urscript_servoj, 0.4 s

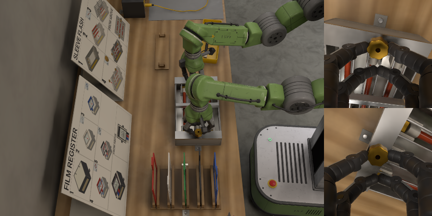R joints -23 29 19 64 121 147 22, 570 3 77, 0 0 -100, -51 86 0, 22, tips 18 -19 147, 18 19 146, -18 6 142, -18 -6 142. L joints 3 -7 76 36 133 131 -36, 539 224 75, 1 0 -100, 97 25 1, 21, tips 18 18 147, 18 -19 146, -18 -7 142, -18 5 142. Torso joints 755. Base. Camera 540 963 1349, 9 -54 -84, -99 -9 -4
servoj([-0.3932, 0.5054, 0.3327, 1.1203, 2.1031, 2.5617, 0.3925]) # right
rq_move(211) # right
set_thumb([0.018, -0.019, 0.147]) # right
set_index([0.018, 0.019, 0.146]) # right
set_middle([-0.018, 0.006, 0.142]) # right
set_ring([-0.018, -0.006, 0.142]) # right
servoj([0.0585, -0.1229, 1.3204, 0.6279, 2.3131, 2.2840, -0.6340]) # left
rq_move(212) # left
set_thumb([0.018, 0.018, 0.147]) # left
set_index([0.018, -0.019, 0.146]) # left
set_middle([-0.018, -0.007, 0.142]) # left
set_ring([-0.018, 0.005, 0.142]) # left
set_torso([0.755])
set_base([0.000, 0.000, 0.0000])

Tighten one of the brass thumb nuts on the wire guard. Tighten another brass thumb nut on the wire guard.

servoj([-0.3668, 0.5362, 0.2383, 1.2060, 2.0550, 2.6242, 1.1173]) # right
rq_move(242) # right
set_thumb([0.019, -0.004, 0.141]) # right
set_index([0.018, -0.001, 0.138]) # right
set_middle([-0.018, -0.001, 0.139]) # right
set_ring([-0.018, 0.001, 0.139]) # right
servoj([0.0694, -0.2287, 1.4903, 0.5215, 2.3520, 2.2212, -1.5058]) # left
rq_move(242) # left
set_thumb([0.018, 0.003, 0.141]) # left
set_index([0.018, 0.002, 0.138]) # left
set_middle([-0.018, 0.001, 0.138]) # left
set_ring([-0.018, -0.002, 0.138]) # left
set_torso([0.753])
set_base([0.000, 0.000, 0.0003])
